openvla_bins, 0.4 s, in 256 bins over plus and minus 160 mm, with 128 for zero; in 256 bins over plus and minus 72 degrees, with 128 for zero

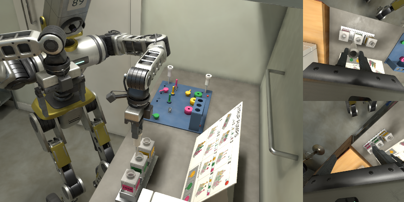R -262 11 822, -5 80 60, 74 -37 55, 110. L -47 100 910, -5 79 61, 31 -57 76, 31. Base. Camera 920, 5 -80 -60

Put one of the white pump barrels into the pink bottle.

128 128 128 128 128 128 255 114 163 110 128 128 128 65 128 128 128
